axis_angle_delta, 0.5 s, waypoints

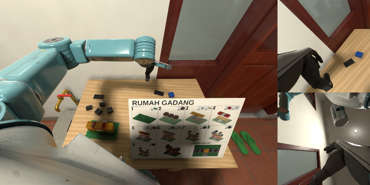R 377 -242 430, 90 21 38, -43 54 72, 96, tips 15 -12 123, 21 106 124, 4 106 125. L 540 192 198, -1 0 -100, -95 -31 0, 26, tips 16 -18 107, 17 -75 108, 6 -43 74. Base. Head 29 52. Camera 146 36 585, 55 30 -78, 48 -88 0

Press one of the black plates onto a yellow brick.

right position: 0.0 0.0 0.0; rotation: -0.36 -0.54 0.76 0.1; index: 0.0 0.0 0.0; middle: 0.0 0.0 0.0
left position: 7.1 -4.9 -12.9; rotation: -0.07 -0.04 -1.00 8.1; gripper: 2.6; thumb: 0.0 0.0 0.0; index: 0.0 0.0 0.0; middle: 0.0 -0.1 -0.1
base: 0.0 0.0 0.0
